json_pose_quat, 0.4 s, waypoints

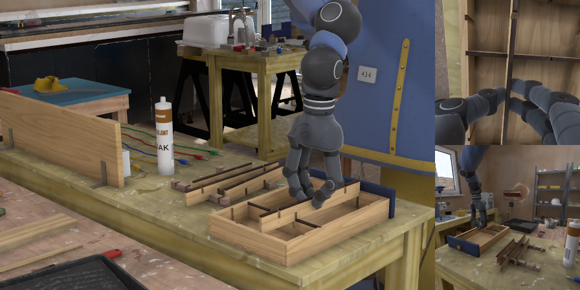R 707 203 74, 0 -6 -100, -1 -100 6, 0, tips 0 -12 176, 15 11 177, -15 11 178. Camera 1707 990 550, -66 -70 -28, -72 69 -2
{"arm": {"position": [0.707, 0.203, 0.074], "rotation": [0.029, 1.000, -0.003, 0.000], "gripper": 0.000, "thumb": [0.000, -0.012, 0.176], "index": [0.015, 0.011, 0.177], "middle": [-0.015, 0.011, 0.178]}}

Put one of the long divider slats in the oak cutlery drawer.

{"arm": {"position": [0.706, 0.201, 0.068], "rotation": [-0.008, 1.000, -0.003, 0.000], "thumb": [0.000, 0.009, 0.166], "index": [0.015, -0.004, 0.170], "middle": [-0.015, -0.006, 0.169]}}
